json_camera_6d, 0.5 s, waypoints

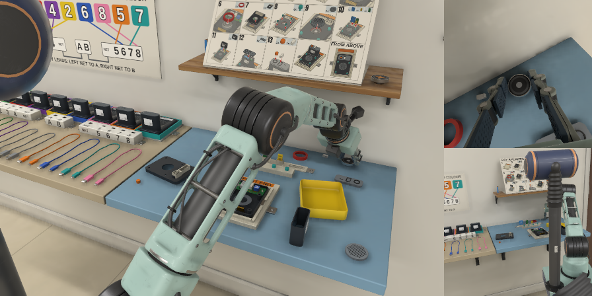R 385 27 1093, 45 37 81, 76 31 -57, 38. Base. Camera 578, -1 -88 -48
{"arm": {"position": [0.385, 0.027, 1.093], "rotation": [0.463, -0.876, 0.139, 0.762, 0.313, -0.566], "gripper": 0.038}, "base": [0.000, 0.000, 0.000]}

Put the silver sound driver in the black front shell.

{"arm": {"position": [0.367, 0.008, 1.073], "rotation": [0.494, -0.862, 0.114, 0.724, 0.335, -0.604], "gripper": 0.024}, "base": [0.000, 0.000, 0.000]}
